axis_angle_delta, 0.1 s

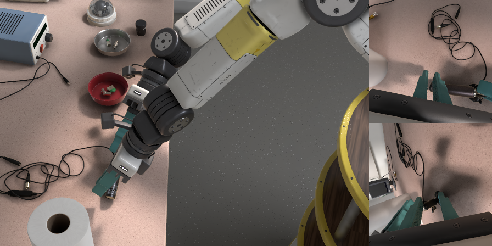R 752 223 32, 15 82 -55, -10 -54 -84, 35. L 740 338 50, 46 26 -85, 11 -97 -24, 13. Camera 404 887 996, 19 -62 -76, -94 -34 5

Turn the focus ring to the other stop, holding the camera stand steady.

right position: -0.1 -0.1 -0.6; rotation: -0.98 0.17 0.08 0.4; gripper: 3.5
left position: -0.7 0.1 0.1; rotation: 0.21 0.62 0.76 8.6
